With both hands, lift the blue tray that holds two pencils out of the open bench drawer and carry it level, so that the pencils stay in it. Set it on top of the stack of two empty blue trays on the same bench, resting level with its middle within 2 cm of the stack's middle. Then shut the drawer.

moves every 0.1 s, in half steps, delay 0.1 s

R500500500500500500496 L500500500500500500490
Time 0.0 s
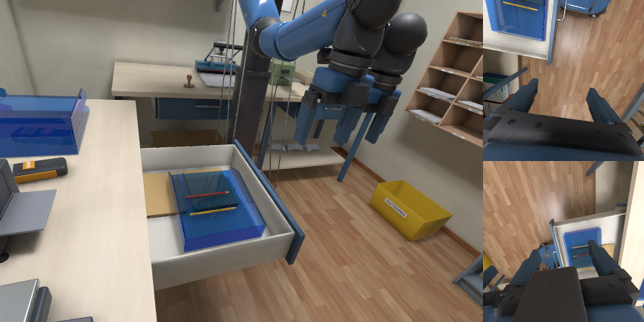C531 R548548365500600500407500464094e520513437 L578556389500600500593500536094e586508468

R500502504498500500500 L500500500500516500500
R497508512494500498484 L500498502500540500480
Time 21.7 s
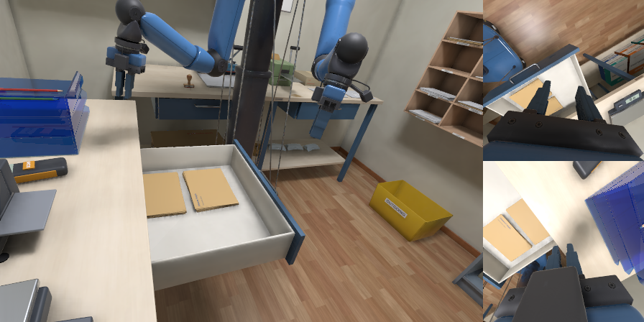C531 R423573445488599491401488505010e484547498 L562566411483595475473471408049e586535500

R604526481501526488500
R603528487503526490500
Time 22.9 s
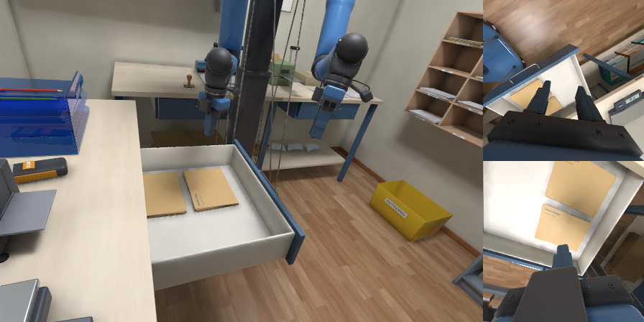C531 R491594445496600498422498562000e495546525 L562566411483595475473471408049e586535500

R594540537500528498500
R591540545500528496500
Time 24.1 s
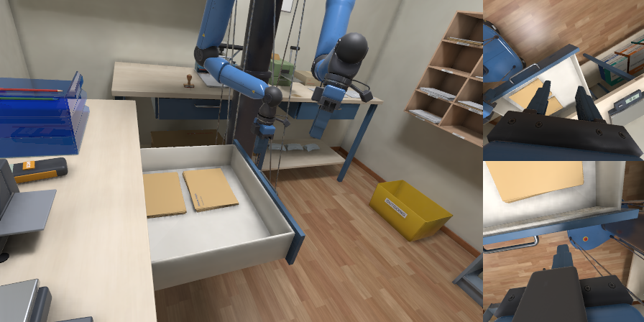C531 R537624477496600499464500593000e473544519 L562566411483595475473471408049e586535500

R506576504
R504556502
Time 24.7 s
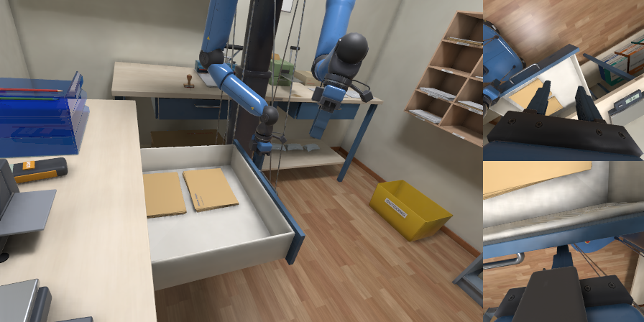C531 R538641478497600499465500593000e479546515 L562566410483595475473471408049e586535500

hold
R496498500
R488500495
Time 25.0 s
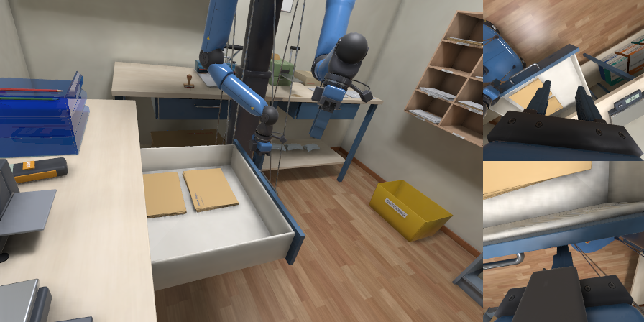C531 R538641478497600499464500593000e479546515 L562566411483595475473471408049e586535500

R471500490500500502500
R453500483498500506500
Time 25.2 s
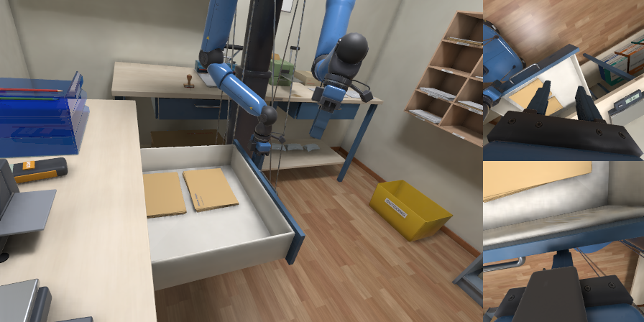C531 R536641477497600499464500593000e478546516 L562566410483595475473471408049e586535500

R434500475495500510500
R420500470493500516500
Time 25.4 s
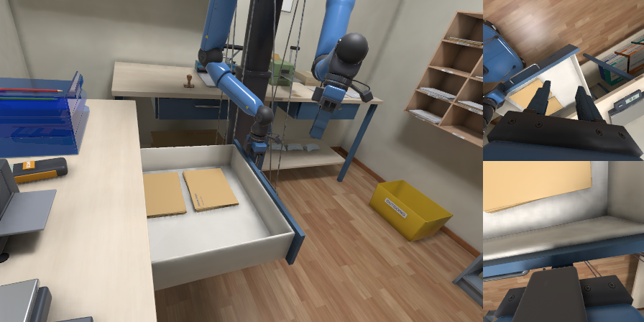C531 R531641475494600498465500594000e477545518 L562566410483595475473471408049e586535500

R406500465493500520500
R398498463492500522500
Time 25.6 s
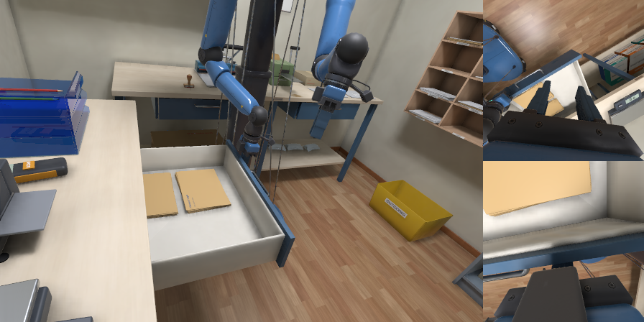C531 R521641471488599495465500594000e477545521 L563566411483595475473471408049e586535500

R397498461490500523500 L498500500
R397498461490500523500
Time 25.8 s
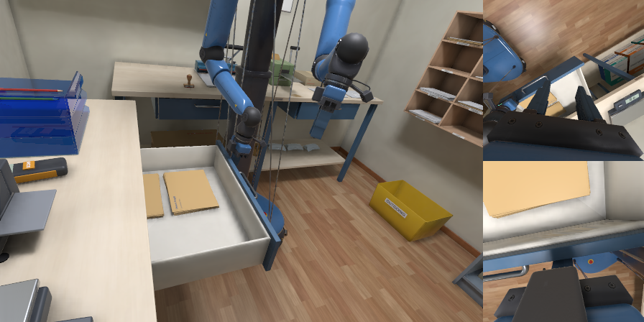C531 R510641467481598493465500594000e478544525 L562566410483595475473471408049e586535500

R398498463490500523500
R400496463490500525500
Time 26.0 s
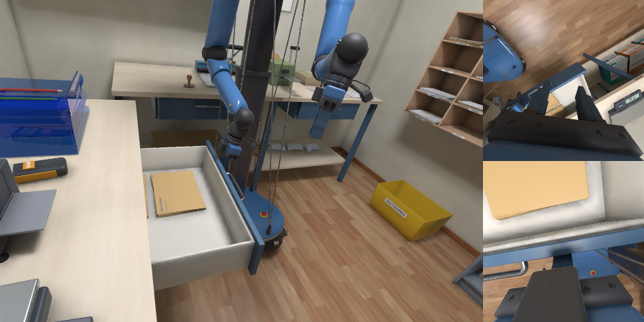C531 R499641463473596490465500594000e480544528 L562566411483595475473471408049e586535500

R400498463490500527500
R401498461490500529500
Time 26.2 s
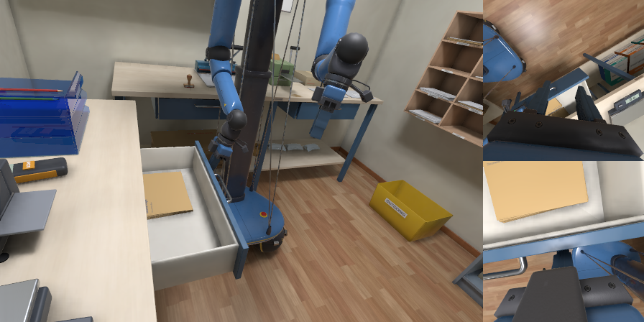C531 R488641459464592486465500594000e484544530 L562566411483595475473471408049e586535500

R403498461488500531500
R403498461486500533500
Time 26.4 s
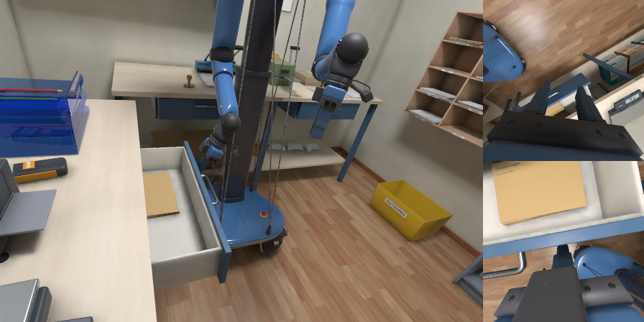C531 R477641454454587483465500594000e487544529 L563566411483595475473471408049e586535500

R403496461485500535500
R402496463487500535500
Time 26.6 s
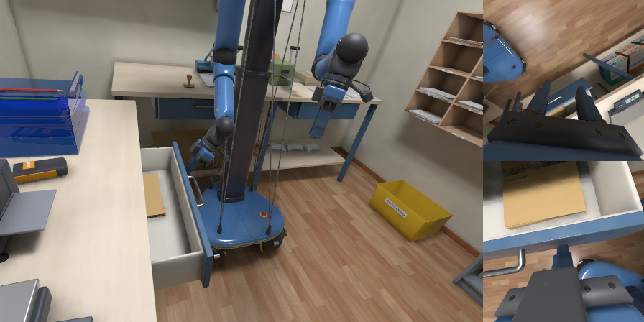C531 R466641450443580478465500594000e491545526 L562566411483595475473471408049e586535500

R404496463488500533500
R408496463488500533500
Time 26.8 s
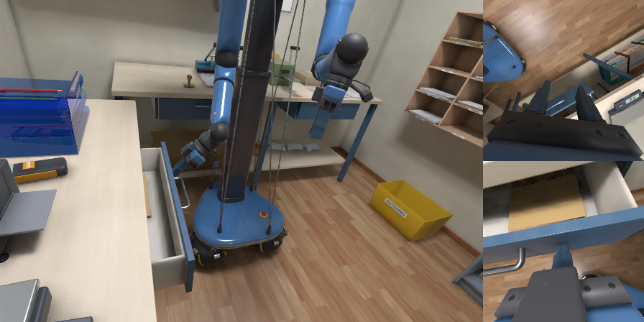C531 R455641446434571475465500594000e493546522 L562566411483595475473471408049e586535500

R420496468490500527500
R432494473492500522500
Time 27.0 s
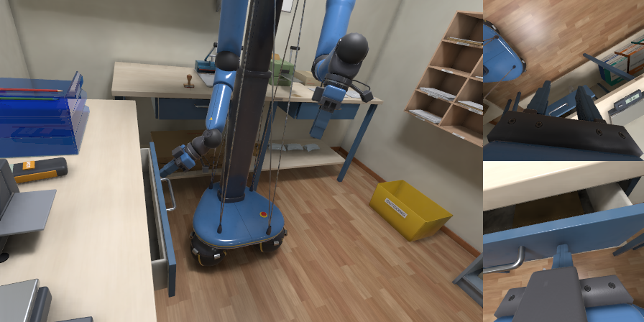C531 R445641442426561472465500594000e494547515 L562566411483595475473471408049e586535500

R445496478495500516500
R457496483497500510500
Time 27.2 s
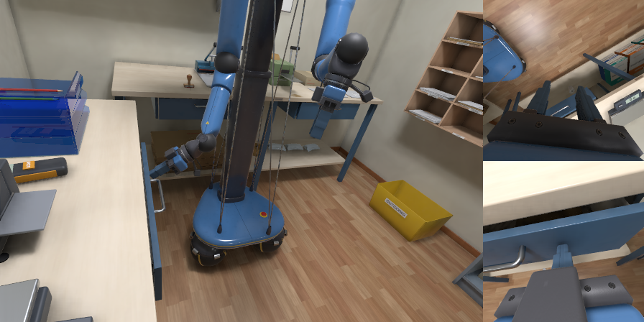C531 R440641440423556471465500594000e494547509 L562566411483595475473471408049e586535500

R467498488498500506500
R473498490498500506500
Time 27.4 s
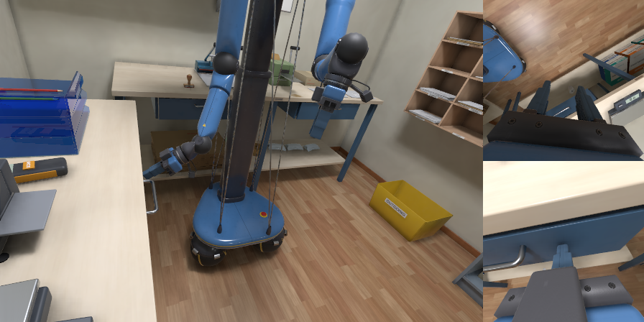C531 R434641438420552470464500593000e493547505 L562566411483595475473471408049e586535500

R480498493
R488500497
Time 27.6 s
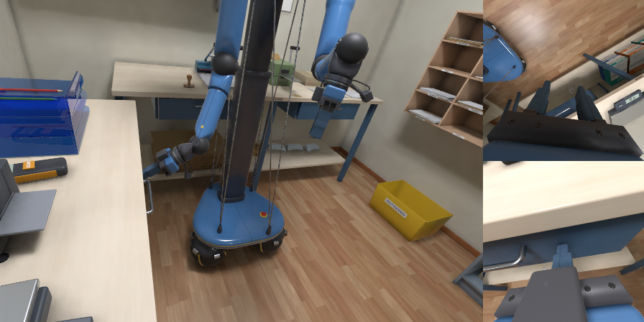C531 R432641437419550469464500593000e493547502 L563566411483595475473471408049e586535500

R488500495
hold
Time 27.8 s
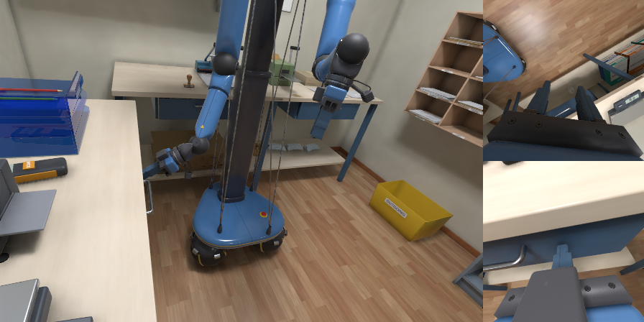C531 R432641437419550469464500593000e493547502 L563566411483595475473471408049e586535500

hold
hold
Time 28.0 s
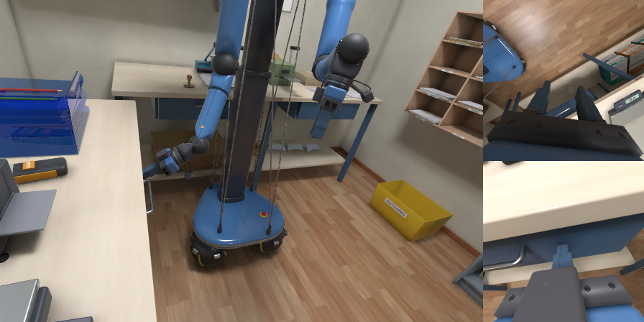C531 R432641437419551469464500593000e493547502 L563566411483595475473471408049e586535500

R498496500500500500510
R510492505
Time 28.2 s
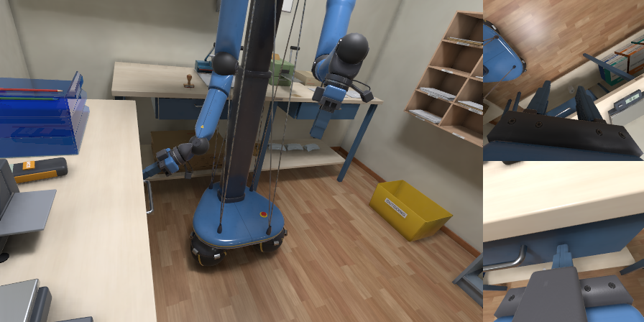C531 R432641437419551469464500593000e493547502 L563566411483595475473471408049e586535500

R529484512500500496500
R553478522502500494520
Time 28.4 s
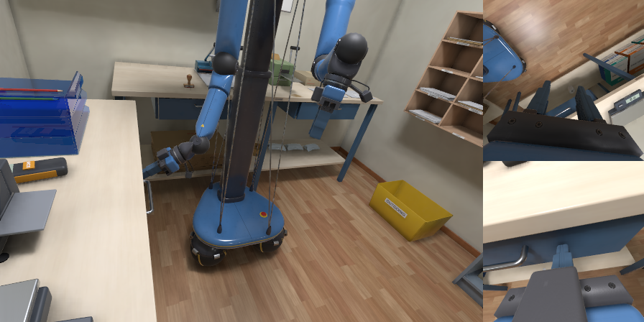C531 R433639438420551469464500593006e493547504 L562566410483595475473471408049e586535500

R568472529502500494500 L502498502
R572470529503500492507
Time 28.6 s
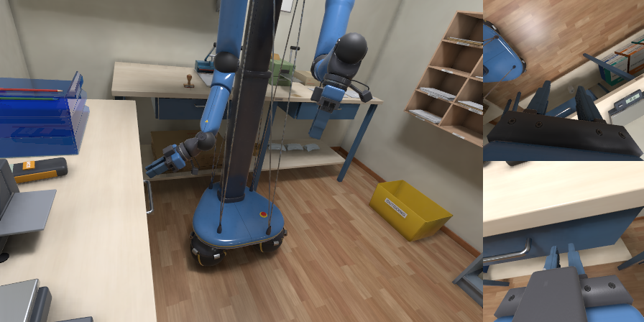C531 R440637440421553470464500593020e494547511 L562566410484595475473471408049e586535500

R568474527505500492500 L502500500
R557478522504500494503
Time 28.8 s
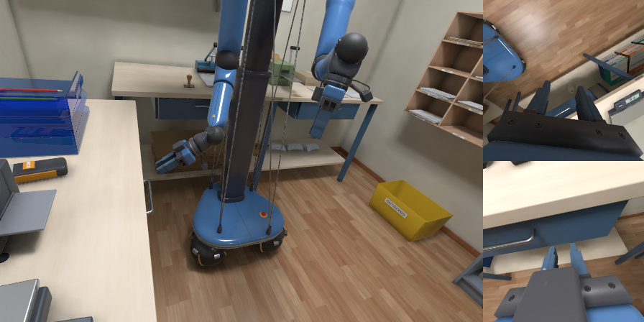C531 R446634443422555470464500593027e494547518 L562566411483595475473471408049e586535500

R539486517502500494500
R523492510
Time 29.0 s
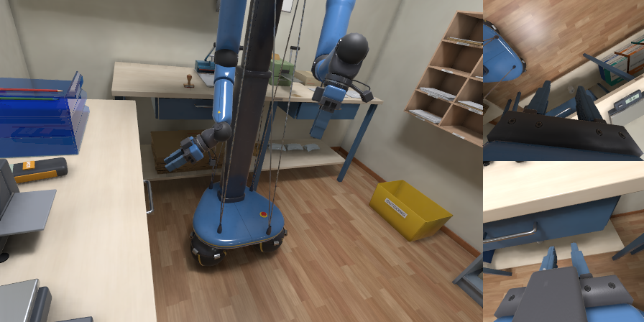C531 R454631445424558471464500593030e492546523 L562566411483595475473471408049e586535500

R512496505
hold
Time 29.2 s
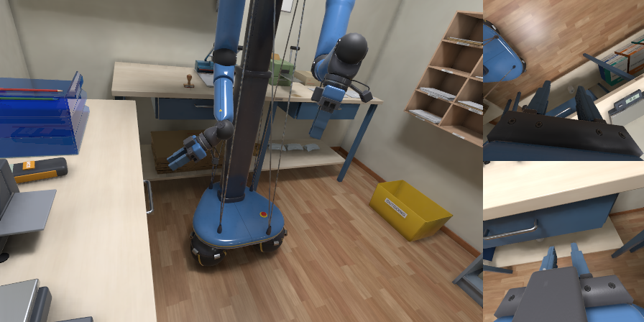C531 R456630446424559471464500593030e491546525 L562566410483595475473471408049e586535500

hold
hold
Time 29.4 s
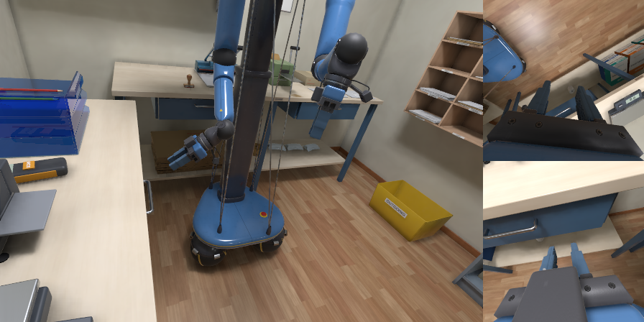C531 R456630446424559471464500593030e491545525 L562566410483595475473471408049e586535500

hold
hold
hold
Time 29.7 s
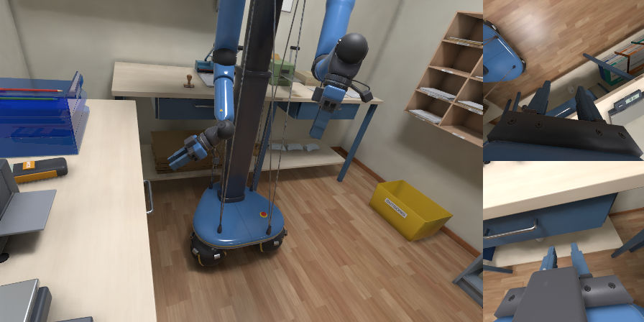C531 R456630447424559471464500593030e491545525 L562566410483595475473471408049e586535500

hold
hold
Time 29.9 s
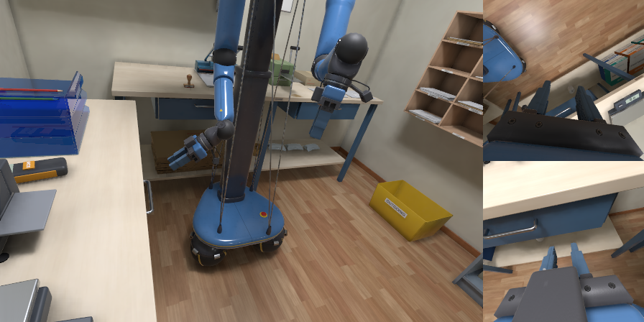C531 R456630446424559471464500593030e491545525 L562566410483595475473471408049e586535500

hold
hold
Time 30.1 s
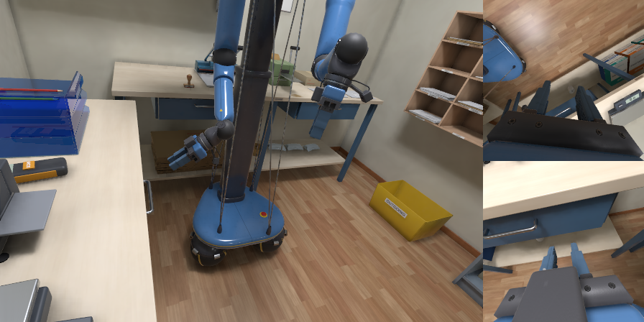C531 R456630446424559471464500593030e491545525 L562566410483595475473471408049e586535500

hold
hold
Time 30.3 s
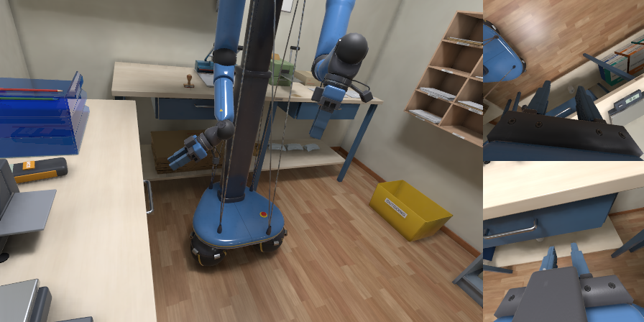C531 R456630446424559471464500593030e491545525 L562566410483595475473471408049e586535500

hold
hold
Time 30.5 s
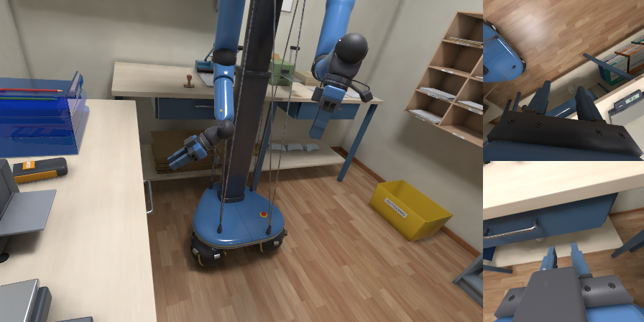C531 R456630446424559471464500593030e491545525 L562566410483595475473471408049e586535500

done
